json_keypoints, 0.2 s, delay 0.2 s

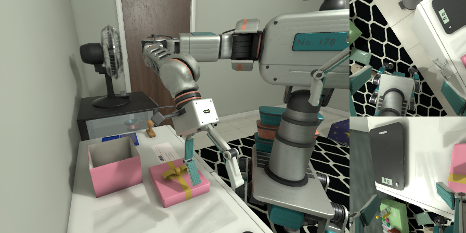R 609 -282 102, 37 44 -82, -42 -71 -56, 122. L 494 -29 264, 0 0 -100, 0 -100 0, 144. Camera 928 -241 386, -86 -35 -38, -37 93 -2
{"right": {"points": [564.7, -334.1, 200.3, 638.7, -231.6, 141.7, 578.8, -332.1, 61.7]}, "left": {"points": [494.3, -29.0, 383.8, 494.6, -111.1, 263.9, 494.0, 52.9, 263.8]}}

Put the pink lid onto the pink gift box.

{"right": {"points": [552.9, -350.9, 215.6, 618.0, -265.0, 127.1, 536.9, -370.6, 78.5]}, "left": {"points": [494.3, -28.8, 383.9, 494.5, -110.9, 264.0, 493.9, 53.1, 263.9]}}
